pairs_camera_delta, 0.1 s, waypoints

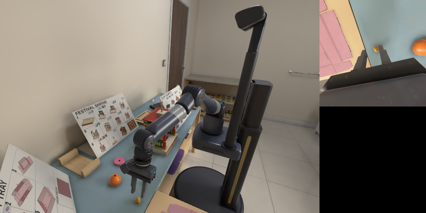R -86 344 601, -13 98 16, -91 -19 37, 36. Base. Camera 632, 3 -92 -39

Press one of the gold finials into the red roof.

position x=-3 y=+19 z=+6 rotation rx=-0.8 ry=-0.2 rz=+0.5 | base forward=+0 left=+1 turn_left=+0.0
